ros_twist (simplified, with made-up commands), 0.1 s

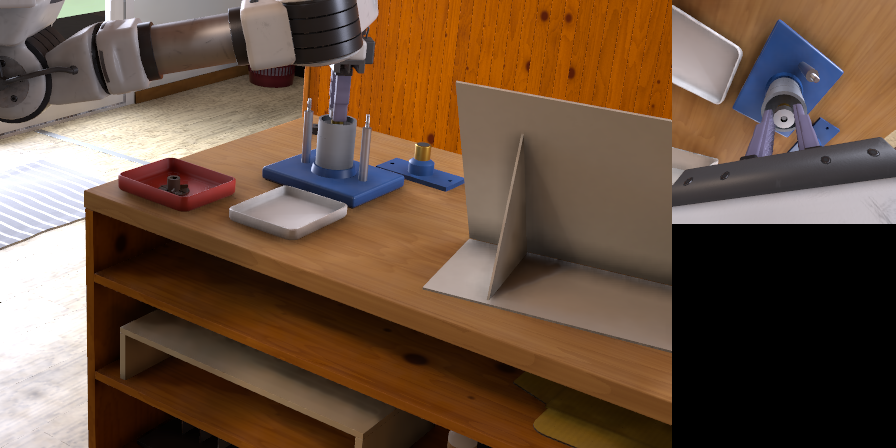R 750 144 121, -1 0 -100, 29 96 0, 25. Base. Camera -37 -1320 608, 44 81 -38, 89 -45 7

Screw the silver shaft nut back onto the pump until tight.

twist: {linear: {x: 0.000, y: 0.000, z: 0.000}, angular: {x: -0.04, y: 0.03, z: -2.27}}
gripper: {position: 0.015}
cmd_vel: {linear: {x: 0.000, y: 0.000}, angular: {z: 0.00}}
